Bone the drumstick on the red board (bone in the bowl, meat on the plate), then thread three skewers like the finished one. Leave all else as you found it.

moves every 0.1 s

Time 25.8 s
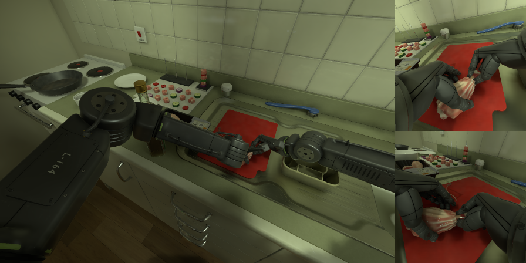C544 R554618348444583496494501600000t511535603i521540605m505542603r492536547l482535543e625562269 L547615344547588505510501400062t513495604i517414605m504427605r490427602l476422590e459549315 E501544

Lt500495500m500505500r500505500l500505501
Rt502509497 Lm500505500r500505500l500509501
Lt500496500m500505500r500505500
Lt500496500m500505500r500505500l500506500
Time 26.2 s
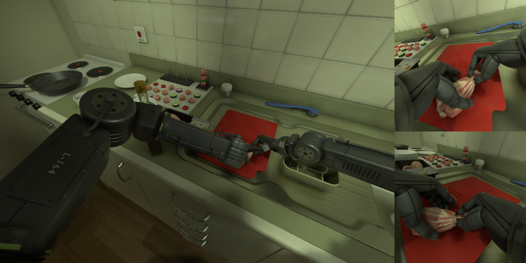C544 R554618348444582496494501600000t511535603i521540605m505542603r492536547l482535543e625562269 L547615344547588505510500400056t513492604i517413605m504433605r490434602l477431591e459549315 E501544

R499498499 Lt500496500m500505500r500505500l500506500
Lt500496500m500505500r500505500l500506500
R499497499 Lt500495500m500505500r500505500l500506500
L499500499m500505500r500505500l500506500
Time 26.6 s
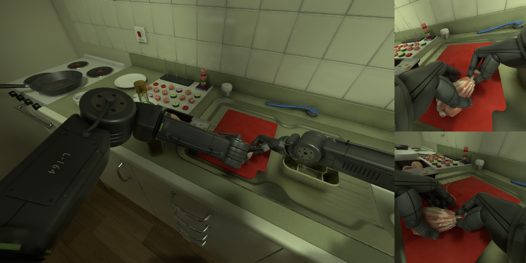C544 R555618349444582496494501600000t511535603i521540605m505542603r492536547l482535543e625562269 L547615344547588505510500400052t513490605i517413605m504439606r490440602l476437591e459549315 E501544

R498497498 Lm500506500r500505500l500506500
L499499499t499500500m500506500r500505500l500506500
R499497498 L499499499m500506499r500505500l500505500
Lm500507499r500506500l501505500
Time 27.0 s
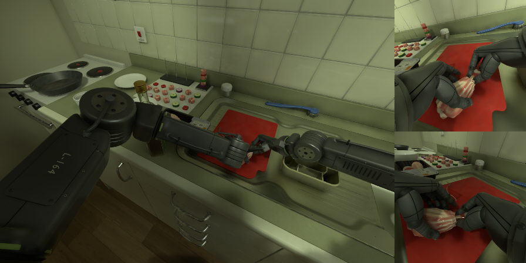C544 R554617348444583496494501600000t511535603i521540605m505542603r492536547l482535543e625562269 L547615344547588505510501400051t513491605i517413605m504443606r490444602l476444591e459549315 E501544

R499497499 Lt500499500m500507499r500506500l501505500
Lt500499500r500506499l500505500
R499497499 Lm500507499r500507499l500504500
Lm500507499r500506499l500505500
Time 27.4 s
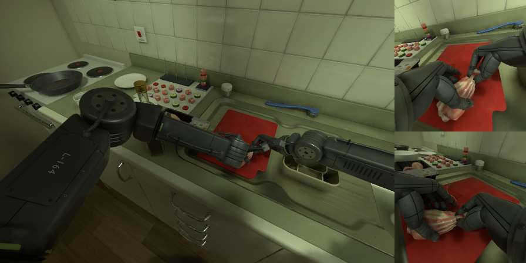C544 R554617348444583496494501600000t511535603i521539605m505542603r492536547l482535543e625562269 L547615344547588505510501400051t514494605i517413605m503448606r489450602l477450592e459549315 E501544

Lt499498500m500507499r500506500l500505500
Lm500507499r500506500l500505500
Lt498498500m500507499r500507499l500505500
Lr501508499l501506500
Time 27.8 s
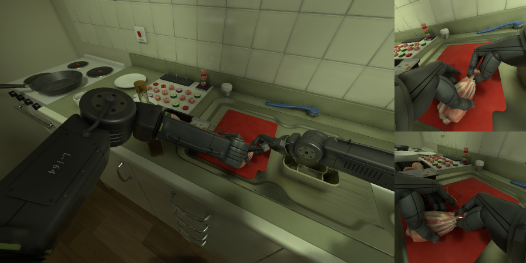C544 R554616348444583496494501600000t511535603i521539605m505542603r492536547l482535543e625562269 L547615344547588505510501400051t515496604i517413605m503452607r489455603l476456592e459549315 E501544

Lt498492500i500502501m500503498r501485499l499490501
Lt498487499i500505501m501504497r501483499l501480500
Lt498489500i501498499m501505497r501502499l499493500
Lt497493501i501505501m501505498r500505498l501503499
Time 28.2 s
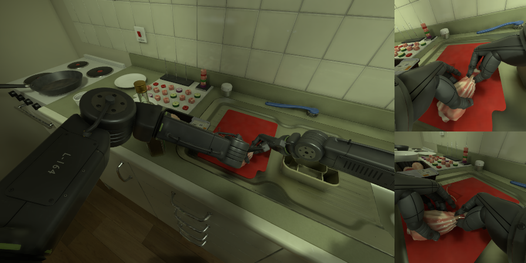C544 R554616348444583496494500600000t511535603i521539605m505542603r492536547l482535543e625562269 L547615344547588505510500400045t514492604i518416606m504451607r489444603l475443593e459549315 E501544

L499500499t498493501i502506502r500505498l500505499
Lt498491500i502506501r500505498l502504499
Lt498489500i502506501r500505498l501503500
Li501506501
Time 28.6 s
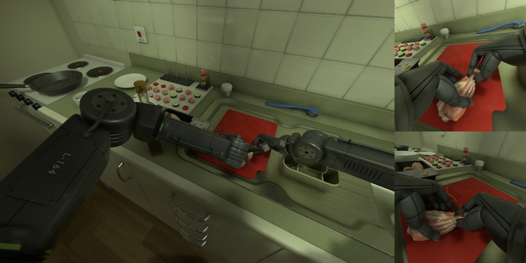C544 R554616348444583496494501600000t511535603i521539605m505542603r492536547l482535543e625562269 L547615344547588505510500400041t514491605i520424608m504451607r489451602l476450592e459549315 E501544

Lt498489500i501506501r501505498
Li500506501r501505498
Li500506501
Lt499489499i499506500r501505498
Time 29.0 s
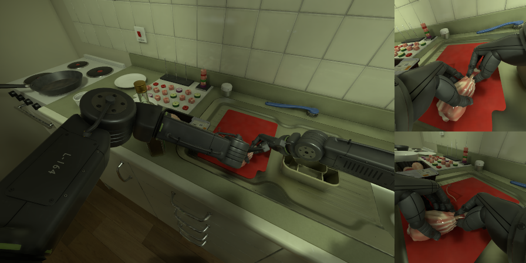C544 R554616348444582496494501600000t511535603i521539605m505542603r492536547l482535543e625562269 L547615344547588505510500400036t514490606i520432609m504451607r489453601l476452592e459549315 E501544

Li499506500
Li499506500
Li499506500
Li500506500r500505498
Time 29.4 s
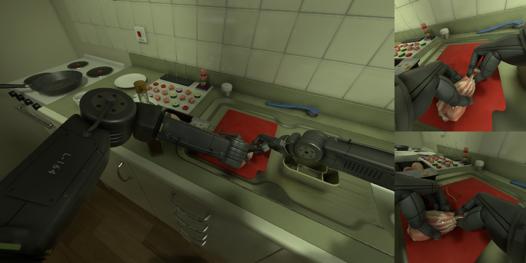C544 R554616348444582496494501600000t511535603i521539605m505543603r492536547l482535543e625562269 L547615344547588505510501400031t514489605i519441609m504451607r490453601l476452592e459549315 E501544

Lt498491500i499509499m500503499r500501500l500501499
Lt498492499i499519496r500502501l500507499
L499499499t499487498m500504498r500508501l500508500
Lt499484498i498516496m500505498
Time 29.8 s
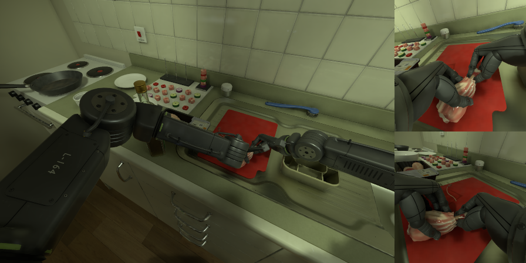C544 R554616348444583496494501600000t511535603i521538604m505543603r492536547l482535543e625562269 L547615344547588505510501400029t514491605i519448608m504452606r489454602l475456592e459549315 E501544

L499499498t499482498i498514496
Lt499481497i498514495m500504498
Lt499480497i499514495m500504498
Lt499479497i499514495
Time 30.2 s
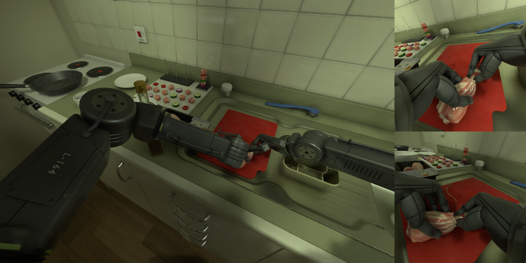C544 R554616348444583496494501600000t511535603i521539604m505543603r492536547l482535543e625562269 L547615344547588505510500400025t515489605i518451607m504453606r488458603l475459593e459549315 E501544

Lm500504498
R500498500t504518491i495490495m500494497 Li499514496
R501498500t506528484i493485492m499489494
R503497500501502500500t506529483
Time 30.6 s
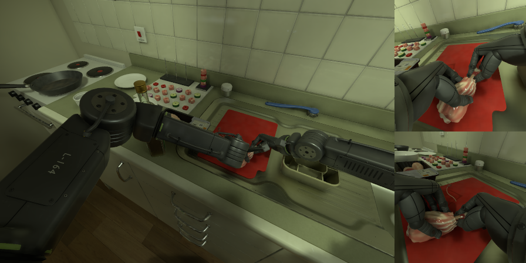C544 R555616348444583496494501600000t511537603i520538604m505542603r492536547l482535543e625562269 L547615344547588505510501400024t516488605i519450607m503453605r488458603l475459592e459549315 E501544

R506495500501504500500m499490494 Li498515495r501504499
R509494500500506500500i493485491 Lt498480496
R512493501500507500500
R513492501500508500500 Lr502505498
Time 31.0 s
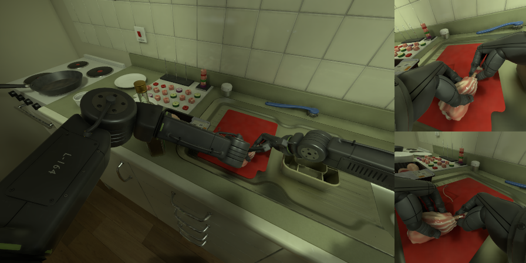C544 R557615349444583500499500600000t511538602i520537604m503540602r492536547l482535543e626561267 L548615344547588505510501400022t518487605i518451607m503453605r488458604l476459593e459549315 E501544

R514492501500508500500 Lt496482497
R514492501500509500500i493486492
R515492502500509500500 Lm500505498l501502499
R515491502500508500500 Lt494481497
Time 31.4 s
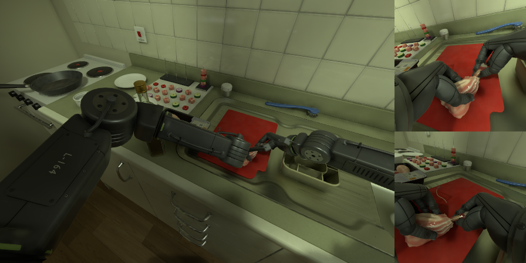C544 R560614349444583505509500600000t511537602i521538604m503540602r492536547l482535543e627561265 L548615344547588505509501400021t520487605i518452607m503453605r489458604l477458593e459549315 E501544

R516491502500508500500
R517491502500508500500
R517490502500507500500 Li499515495m501505498
R517490502500505500500
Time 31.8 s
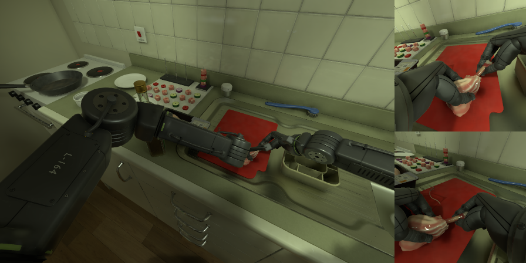C544 R563612350445583509516500599000t511536603i521539604m503540602r492536547l482535543e628560263 L549615344547588505509501400021t522486605i518452607m503453606r489457604l477458593e460549315 E501544

R517490502 Lt492481497
R518490503 Lm500506498
R519489503
R519489503
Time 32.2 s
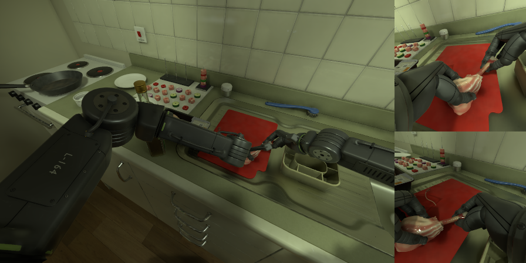C544 R567611350445583510518500598000t511535603i521539604m504539602r492536547l482535543e629560261 L549614344547588505509500400022t525487605i519451607m503452607r489457604l477460592e460549315 E501544

R518490503 Lm500507497
R515492502
hold
Lt490479496
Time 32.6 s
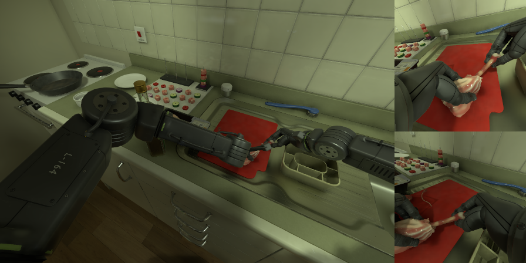C544 R571609351445583510518500598000t510535603i524543606m504539601r492536547l482535543e629559260 L549615344547588505510500400024t524488605i519451607m503452607r489459604l477461592e460549315 E501544

hold
hold
hold
R505495500
R506495501t507529485i490481491m501494496 L494500498t494471494i497520493m501509496r501504498
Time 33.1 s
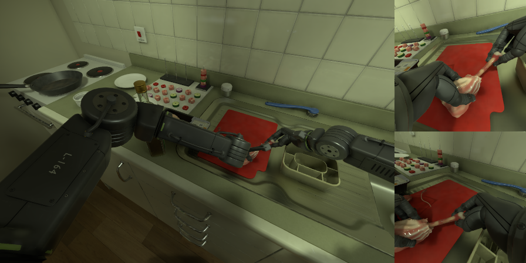C544 R571609351445583510518500598000t510535603i524543606m504539602r492536547l482535543e629559259 L548615344547588505510500400024t521489605i519450607m503452607r489459603l477461592e459549315 E501544

R508493501t506527485 L493499498t495464489i497524490m501511494r501505497
R510492501t506526486i490481491m501495497 L492498498t495463489
R511491501t506526487m502496497 L491498498t495464489i493524490m501511495
R513490502t506525487i491481491 L490497498
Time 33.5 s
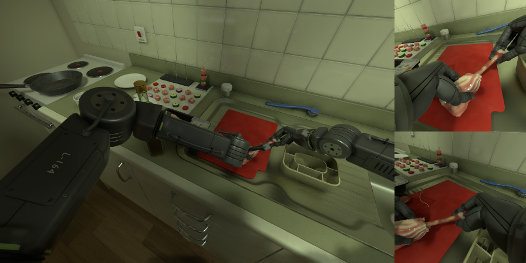C544 R573608351445583510518500598000t510535603i524544606m503539602r492536547l482535543e629558259 L548614344547588505510500400018t522483604i519450607m503455606r490461602l477461592e458548315 E501544

R514489502t505525488 L489497498
R514488501500501501500t504525488i491482492 L490496497
R512490500t503520490i496490495m498494497 L492494498t498471491i496520491r501503499
R512490501t503520490 L493493498t498479495i496516494m500505498r500502499
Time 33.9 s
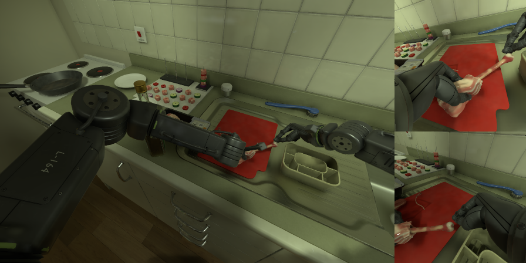C544 R578604352445583511519500598000t513539602i520539605m506541602r492536547l482535543e630557257 L545613344547588505510501400014t515482605i519454607m504457605r490461602l477460592e456547315 E501544

R512490501 L492493498t499480495i497515494
R508492500i497488494 Lt499476494i497517493
Rm499493496 Lt501471492i495518492m500508496r501504498
R500498499 Lt501468491i497520491
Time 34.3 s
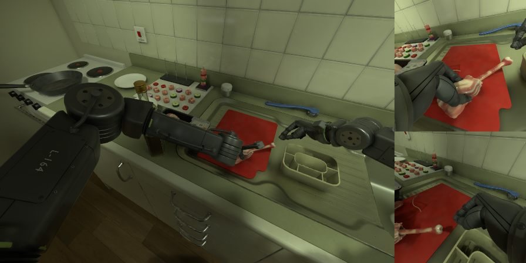C544 R581602353444582511519500598000t512539602i518541605m505541603r492536547l482535543e631556256 L543612344547588505510501400016t514485605i519454607m504457606r489460603l476460592e454546315 E501544

Rt503519490r499501499 Lt502466490i497521491m500509496
Rt502510495i500493497m499498499r499501498l500501499 Lt503464488i496521490
Rt501501499i501498500m500502502l500501498 Li497522490
Rt500497500i501500500m500504502r500501500l500501500
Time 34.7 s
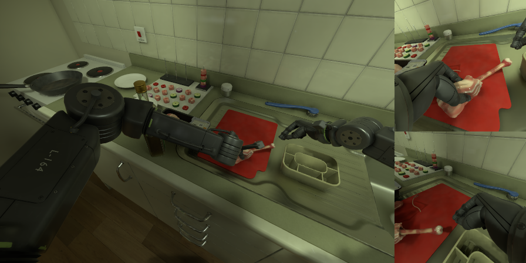C544 R581602353444582511519500598000t512540602i520540605m504542603r491536546l482535542e630556256 L543612344547588505510501400013t513483605i518455606m501459605r489461602l476460592e454546315 E501544

Ri500501500r500499502l501499502 Lr501504498
Rm500502501r500499503l501499503
Rr500499503l501499503
Rr500499502l500499502
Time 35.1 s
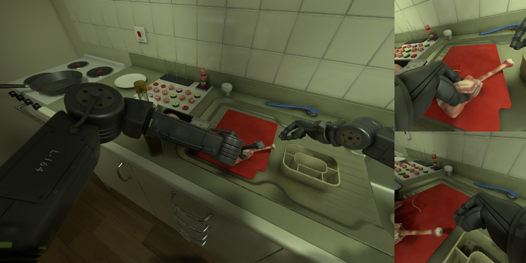C544 R581602353444582511519500598000t512537602i521542605m504545605r491535548l482535544e630556256 L543612344547588505510501400013t513483605i519455606m502459605r489461602l476460592e454546315 E501544

Rr500499502
Ri499499500
Rm500499500
R495498496500499500500t501497501i500502501m500502500r500500501l501500501
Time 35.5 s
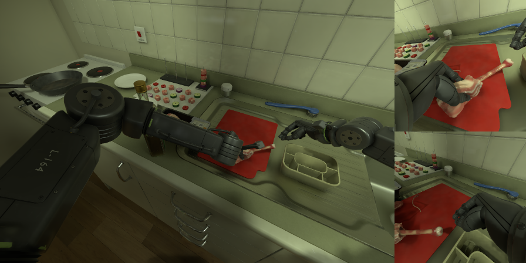C544 R581602353444582511519500598000t512537602i520542605m504545605r491534550l482534546e630556256 L543612344547588505510501400012t513482605i519455606m502459605r489461602l476460592e454546315 E501544

R489497493500498499500t501489502i501510502m500509501r500500502l501499502
R484496491500497499500t501482502i501516501m501516501r500498503l501499503
R482496491500496499500t500483501i501517499m501515500
R482497491500496499500i499513498r500499502
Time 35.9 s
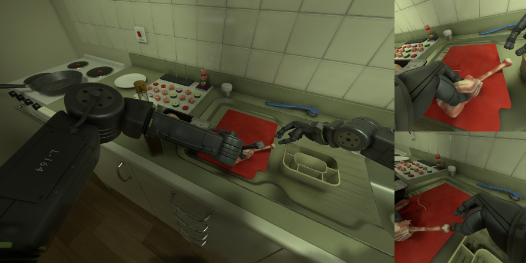C544 R578601351445583509517500599017t512524604i521552607m505556606r492533553l482533548e631556256 L543612344547588505510501400012t513482605i519455606m502459605r489461602l476460592e454546315 E501544

R482497490500496499500l500500501
R483499490500496499500l500500501
R484501491500496499500r500501501l500500501
R486505493
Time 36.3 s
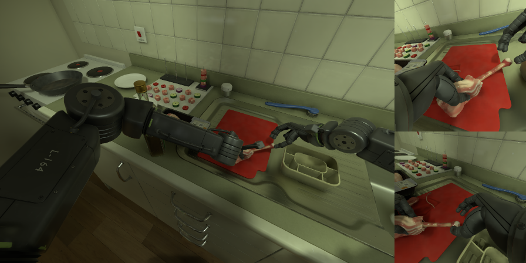C544 R572601347446584506511500599033t512517604i520562605m505563605r492533555l482533549e630556256 L543612344547588505510501400011t513481605i519455606m502459605r489461602l476460592e454546315 E501544

R488508495
R491509496500499500500
R493510497
R494510498
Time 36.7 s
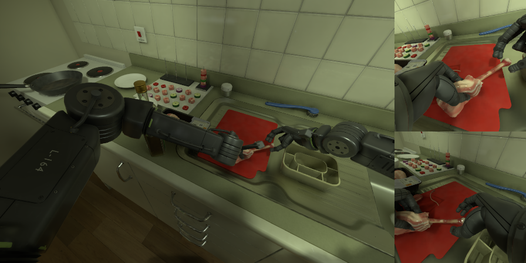C544 R569604346446584505510500600033t512516604i520562605m505563605r492534555l482533550e630557257 L543612344547588505510501400011t513481605i519455606m502459605r489461602l476460592e454546315 E501544

R495510498
R496510498
R496510498
R496508498
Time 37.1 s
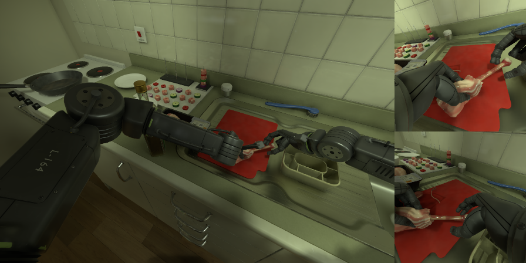C544 R567608346446584505510500600033t512516604i520562605m505563605r492534555l482533550e630558258 L543612344547588505510501400010t513481604i519455606m502459605r489461602l476460592e454546315 E501544

hold
hold
hold
R499499499 Lm502507496
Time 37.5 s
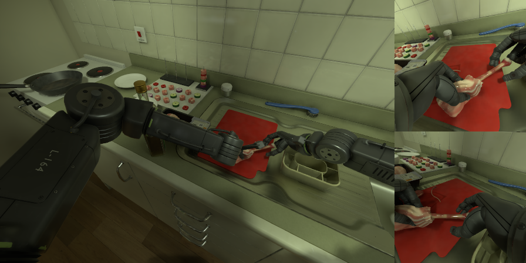C544 R567609346445584505510500600033t512516604i520562605m505563605r492534555l482533550e630559258 L543612344547588505510501400010t513480604i519455606m502459605r489461602l476460592e454546315 E501544

Lt503468489
Rt500504500i500495500m500496500
R498498500t500505500m500495500
R497497501i500494500
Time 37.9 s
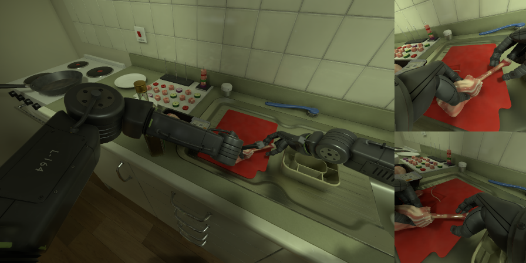C544 R567609346445584505510500600030t512518604i520560605m505561605r492534555l482533550e630559258 L543612344547588505510501400010t513480604i519455606m502460605r489461602l476460592e454546315 E501544

R497496501t500504500i500494500m500495500 Lm502508496
R498496501t500503500i500494500m500495500
Rt500503500i500494500m500495500
Rt500504500i500494500m500495500
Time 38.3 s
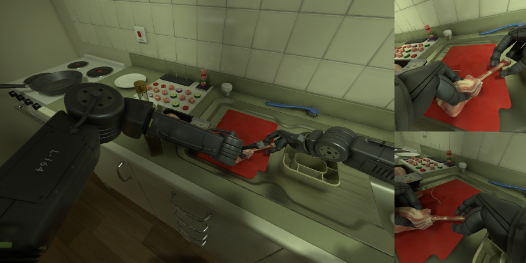C544 R567608346446584505510500600017t512523604i520552606m505554605r492534555l482533550e630559259 L543612344547588505510501400009t513480605i519455606m502460605r489461602l476460592e454546315 E501544

Ri500494500m500495500
Rt500504500i500494500m500495500
Rt500504500i500494500m500495500
Rt500504500i500495499m500495500
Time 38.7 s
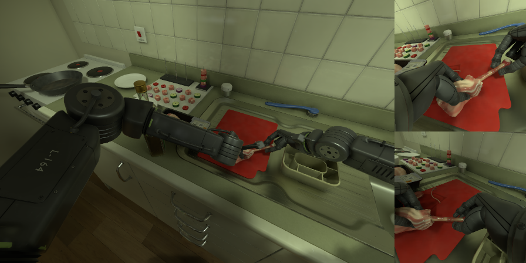C544 R567608347446584505510500600007t512527604i521546606m505548605r492534555l482533550e629559259 L543612344547588505510501400009t513479604i519455606m502460605r489461602l476460592e454546315 E501544

Rt500501500i499498499m500495500
Rt501503499i499496498m500499499
Rt502515495i497491497m500495497r500500499l500500499
R498500498t503525489i496486494m499491494r500500497l501500498
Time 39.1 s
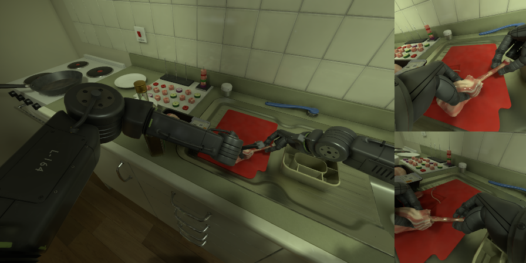C544 R567608347445584505510500600004t512528604i521544606m505545605r492534555l482533550e629559259 L543612344547588505510501400008t512479604i519456606m502460605r489461602l476460592e454546315 E501544

Rt504529486i495483492m499488493
Rt504521491i496485493m499492495l501500498
R499499499t504515495i497485494m500496498r500500498l501500498 Ll501501499
Rr500500498
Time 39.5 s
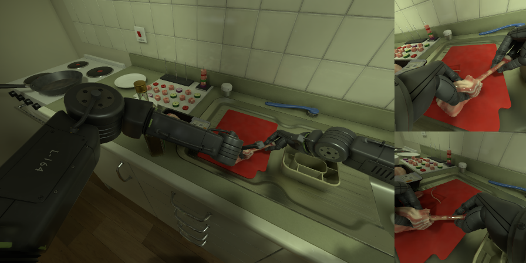C544 R566608346446584505510500600000t512535602i522542605m504540602r492534552l483533547e629559259 L543612344547588505510501400008t512479604i519456606m502460605r489461602l476460592e454546315 E501544

Rt503515494m500496498r500500498l500500498
Rt503512496i495488495m500497499r500500498l500500498
Rt503507497i497491496m501500500r500500498
Rr500501498l500501498
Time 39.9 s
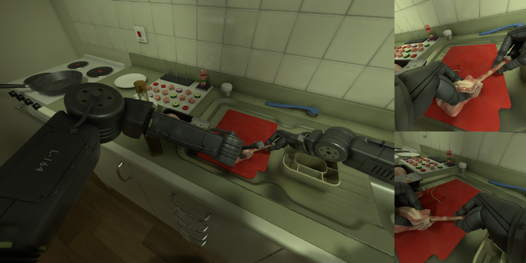C544 R566608346446584505510500600000t511533603i519542605m504540603r492533549l482533545e629559259 L543612344547588505510501400008t512479604i519456606m502460605r489461602l475460591e454546315 E501544

hold
Rt504510497i497494498
hold
Rr500501499l500501499
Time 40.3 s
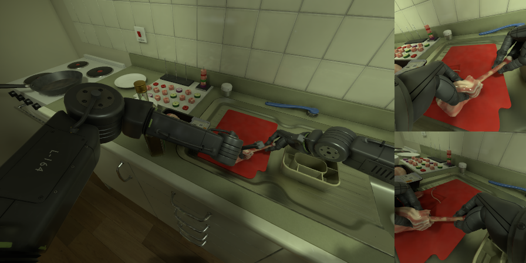C544 R566608346446584505510500600000t511532603i519541605m505541603r492534548l482534543e629559259 L543612344547588505510501400007t511479604i519457606m502460605r489461602l475460591e454546315 E501544

hold
Rt504511496i498492496m500498499
Rt504514494i498490495m499497498r499501499
R501498499t504515494
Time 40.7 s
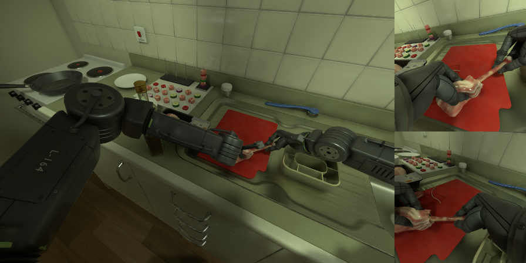C544 R566608346446584505510500600000t511532603i519541605m505540603r492535547l482535543e629559259 L543612344547588505510501400007t511479604i519457606m502460605r489461602l475460591e454546315 E501544

R503497499
R505497499m500497499
R507497500t504516494i495489495m500495498
R508497500t504519492i494488494m500493497
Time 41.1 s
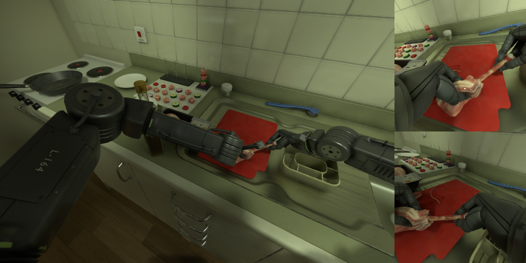C544 R568608347445584505510500600000t513535602i520540605m504540603r491536547l482535543e630558258 L543612344547588505509501400007t512478604i519457606m502460605r489461602l475460591e454546315 E501544

R508496500t504522489i494485492m500491495
R508496500t505525486i496482490m499490494
Rt505527483i493481489m499489492
R505497500t505529481i492480488m499491493
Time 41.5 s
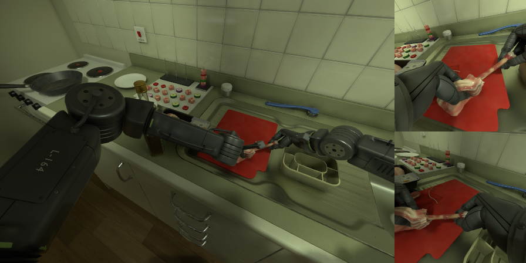C544 R570607347446584505510500600000t513538602i520540605m504535600r491536547l482535543e630558257 L543611344547588505509501400006t514478604i519457606m502460605r489461602l476460591e454546315 E501544

hold
Rt504528482
Ri491479488m500495497
Rt504526483
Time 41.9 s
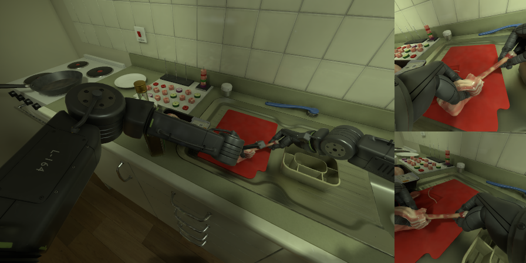C544 R570607347446584505509500600000t513539601i521541605m504532598r491536547l482535543e630558257 L544611344547588505509501400006t514477604i519457606m502460605r489461602l476460591e454546315 E501544

Ri491478487
R502496499t504527484i490478487m499495497 L495499499
R503495499 L494498499t502471489
R504493500 L492497499
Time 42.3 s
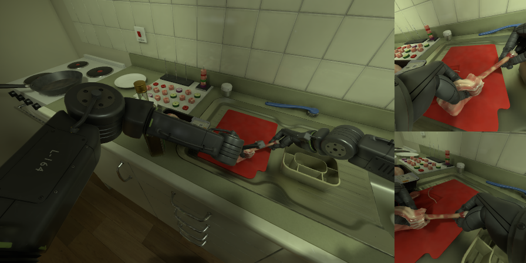C544 R570607347446584505509500600000t513539601i521540605m504531598r491536547l482535543e630558257 L543611344547588505509501400005t514476604i519457606m502460605r489461602l476460591e454546315 E501544

R505492500t504527483m499494496 L491497498m502508496
R506490500 L491496498
R507489500 L490496498
R507489500 L490495498
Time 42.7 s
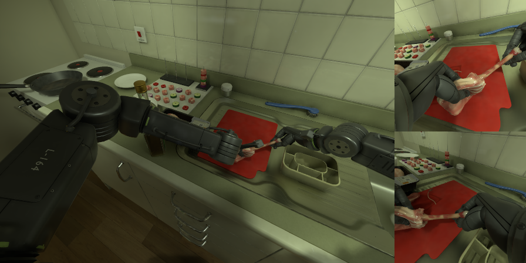C544 R571605347446584505509500600000t513539601i521540605m504531599r491536547l482535543e630557257 L542610343547588505510501400003t516475604i519457606m502461605r489461602l476460591e452545315 E501544

R508490500 L490495498
R507490500 L490495498
R504491500 L492494498t501472489m502508496
R503491500 L493495498
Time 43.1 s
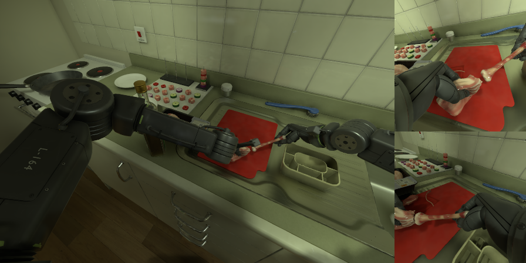C544 R574602347446584505510500600000t512540601i520539605m504530598r491536547l482535543e631557255 L539609343547588505510501400003t515475604i519458606m502460606r489462602l476460591e449544315 E501544

R503491500 L493495499
R503491499 L493494498m502509495
R503492499 L493494498
R503492499 L493494498
